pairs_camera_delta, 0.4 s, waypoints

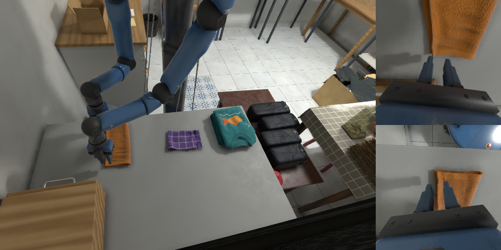R -445 -14 990, -7 62 78, 90 -29 32, 26. L -380 164 869, -7 71 71, 100 2 8, 26. Base. Camera 900, 10 -58 -81

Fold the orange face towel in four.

R: position x=+17 y=+36 z=-36 rotation rx=+3.0 ry=-11.0 rz=-16.7 grip=+7 | L: position x=+37 y=-10 z=-1 rotation rx=-0.2 ry=+11.9 rz=+16.0 grip=+7 | base forward=+0 left=+0 turn_left=+0.0
